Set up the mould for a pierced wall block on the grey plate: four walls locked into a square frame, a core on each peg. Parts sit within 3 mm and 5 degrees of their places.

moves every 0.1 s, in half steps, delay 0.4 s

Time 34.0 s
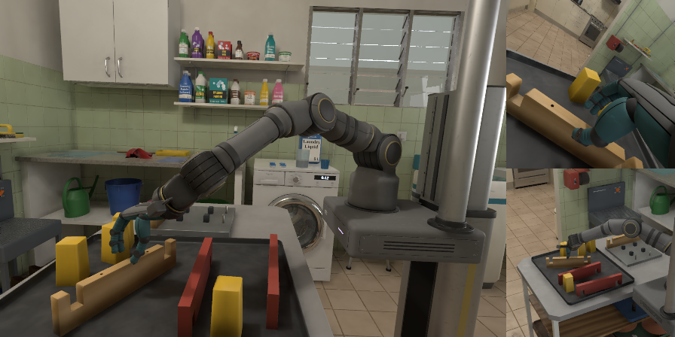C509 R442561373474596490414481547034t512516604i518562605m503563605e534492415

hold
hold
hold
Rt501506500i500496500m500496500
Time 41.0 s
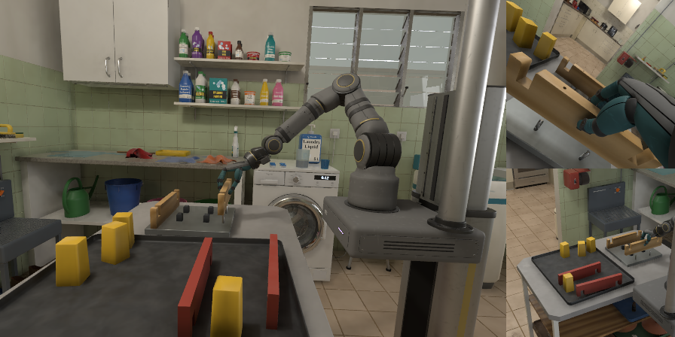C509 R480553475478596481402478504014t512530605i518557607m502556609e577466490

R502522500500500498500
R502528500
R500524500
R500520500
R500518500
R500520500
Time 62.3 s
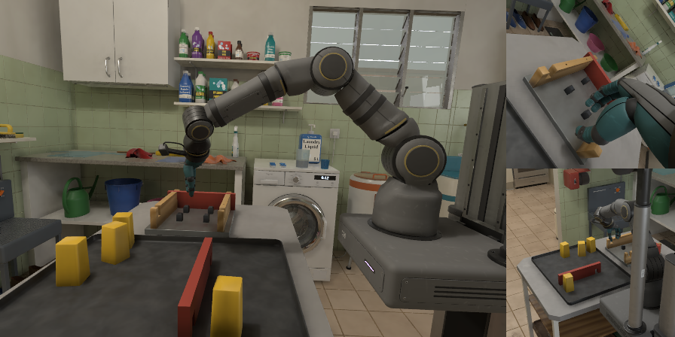C509 R459545435499600503471497596034t510522604i518568606m504568605e540468409

R541504372506416506500
R543504370506416506500
R543506368504418508500
R543510364502420508500
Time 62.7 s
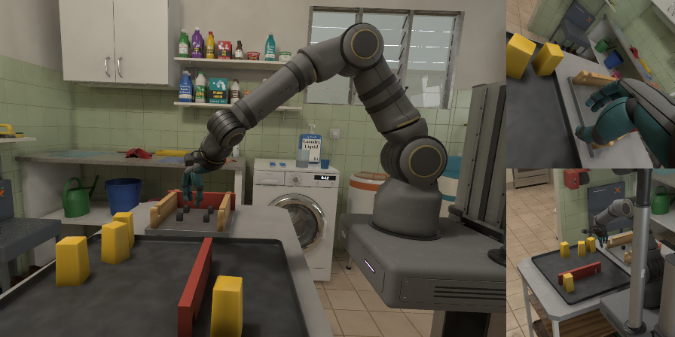C509 R464546416495600506438492578034t510522604i518568606m504568605e551459402

R541522368502426508500e520492492
R539536380500436506500e498500496
R529552414500450504500
R518560446498462504500
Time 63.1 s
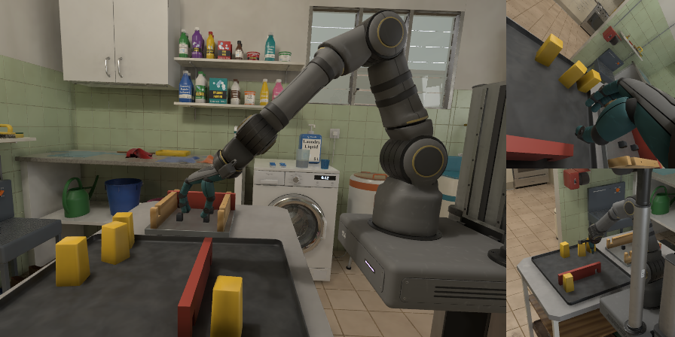C509 R470546396488599506411486543034t510522604i518568606m504568605e559454399

R508548474
hold
hold
R500502500500498500500
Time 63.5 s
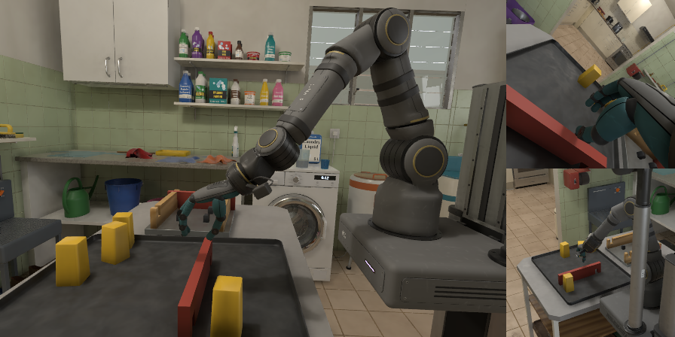C509 R476552376482598502402482506034t510522604i518568606m504568605e561453398

hold
hold
R500518502
R500536502
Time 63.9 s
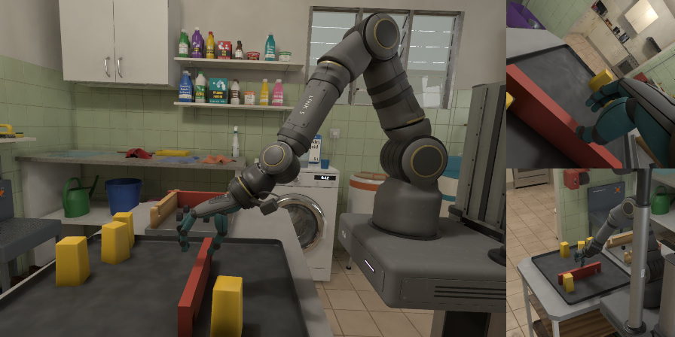C509 R477557373481598500402481499034t510522604i518568606m504568605e556455399

R500552502
R500556502
R500550502
R500542502
R500528500
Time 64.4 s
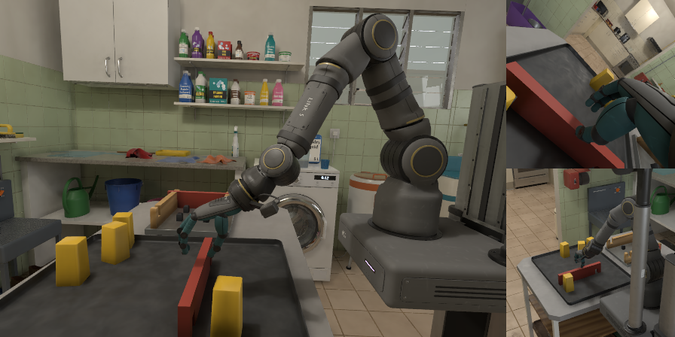C509 R477559373481598500402481499034t510522604i518568606m504568605e555456399

hold
hold
R500500502
hold
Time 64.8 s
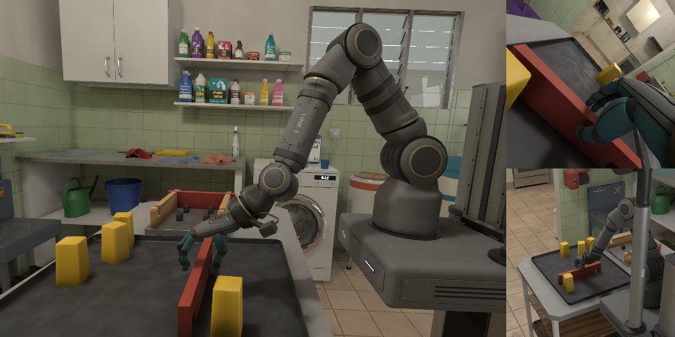C509 R477567373481598500402481499034t510522604i518568606m504568605e548460400

hold
hold
hold
R498500502
R498500504
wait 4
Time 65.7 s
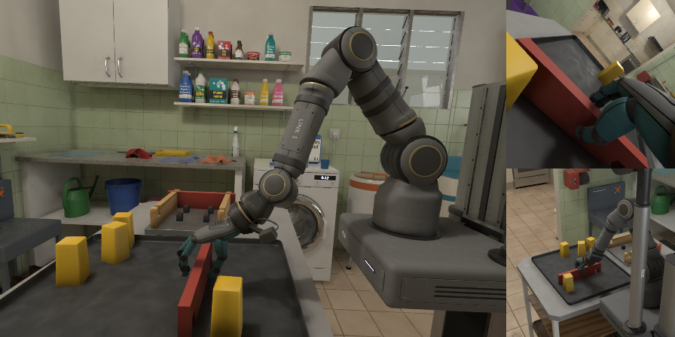C509 R477569373481598500402481499034t510522604i518568606m504568605e547461400

Rt500505501i500495500m499496501
Ri502497501m499497501
Rt500505500i502497501m499497501
Rt501507500i501497501m499497501
Rt501508499m500497501
Rt501507499i500497500m500497501
